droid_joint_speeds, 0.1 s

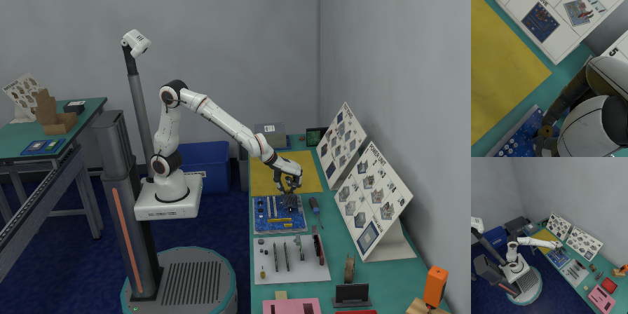R joints 26 11 111 32 42 -84, 610 -150 53, 0 -1 -100, 96 29 0, 5, tips 22 46 177, 22 83 178, 9 63 99, -14 58 88, -31 58 80. Torso joints 429. Base. Camera 513 -1717 1048, -7 89 -46, 100 3 -9

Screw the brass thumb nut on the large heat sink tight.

[0.00, 0.00, 0.00, 0.00, 0.00, 0.00, 0.94, -0.051, 0.006, 0.007, 0.045, -0.001, 0.001, 0.000, 0.000, 0.000, 0.000, 0.000, 0.000, 0.000, 0.000, 0.000, 0.000, 0.000, 0.000, 0.00]
